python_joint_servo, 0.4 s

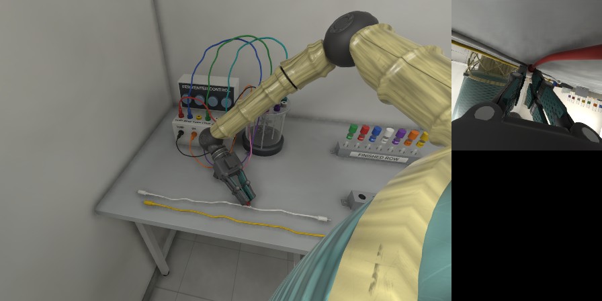R joints 98 11 43 90 -30 -97 35, 531 -41 34, -88 -27 -39, 29 -96 0, 14. Torso joints 662. Base. Camera 134 133 602, 73 -20 -66, -27 -96 -1
arm.servo_j([1.716, 0.185, 0.751, 1.563, -0.522, -1.687, 0.615])
arm.gripper.move(0.014)
torso.move(0.662)
base.move(0.000, 0.000, 0.000)

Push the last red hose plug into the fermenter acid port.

arm.servo_j([1.706, 0.180, 0.746, 1.553, -0.524, -1.686, 0.609])
arm.gripper.move(0.012)
torso.move(0.661)
